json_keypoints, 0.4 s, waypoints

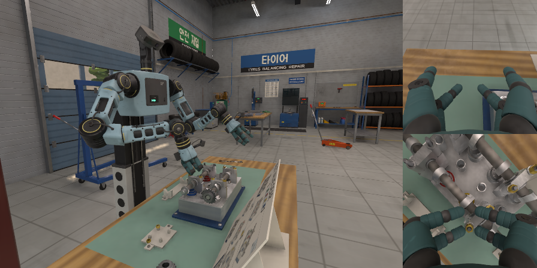R 436 -196 145, 22 24 -94, 74 -67 0, 14, tips 19 -15 109, 19 15 109, -19 15 109, -19 -15 109. L 593 114 245, 70 3 -71, 2 -100 -2, 112, tips 19 66 131, 19 -66 131, -19 -22 132, -19 23 131. Base. Camera 806 -949 463, -40 90 -17, 91 41 -1
{"right": {"points": [409.3, -225.7, 258.3, 423.8, -185.1, 145.0, 448.7, -207.7, 145.1], "thumb": [18.6, -14.9, 108.8], "index": [18.6, 14.9, 109.2], "middle": [-18.6, 15.1, 109.0], "ring": [-18.6, -15.0, 109.0]}, "left": {"points": [508.4, 110.2, 330.4, 594.5, 48.0, 244.0, 591.3, 179.6, 246.5], "thumb": [18.9, 66.1, 131.1], "index": [18.6, -66.4, 131.4], "middle": [-18.6, -21.9, 131.5], "ring": [-18.6, 22.6, 131.2]}, "base": [0.0, 0.0, 0.000]}

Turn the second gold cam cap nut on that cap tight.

{"right": {"points": [426.8, -229.5, 257.7, 396.5, -196.9, 145.0, 427.2, -184.8, 145.1], "thumb": [18.6, -14.3, 108.8], "index": [18.6, 14.7, 109.2], "middle": [-18.6, 14.7, 108.9], "ring": [-18.6, -14.7, 108.9]}, "left": {"points": [507.4, 111.4, 330.3, 594.1, 48.4, 245.0, 590.4, 180.1, 245.8], "thumb": [18.9, 65.8, 130.4], "index": [18.6, -66.3, 131.5], "middle": [-18.6, -22.2, 131.6], "ring": [-18.6, 22.7, 131.1]}, "base": [-0.3, -0.3, 0.000]}
